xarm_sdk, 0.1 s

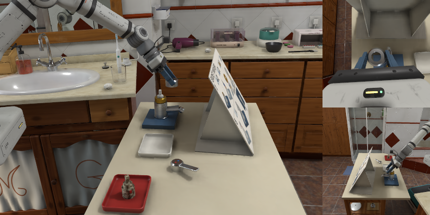R 779 177 161, 58 -15 -80, -25 -97 0, 51. Camera 589 -966 533, 11 91 -39, 99 -14 -4
arm.set_servo_cartesian([779.1, 177.1, 161.3, -179.9, -36.7, -14.8])
arm.set_gripper_position(396)

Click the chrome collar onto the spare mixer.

arm.set_servo_cartesian([746.0, 151.8, 187.3, -180.2, -36.7, -16.2])
arm.set_gripper_position(319)
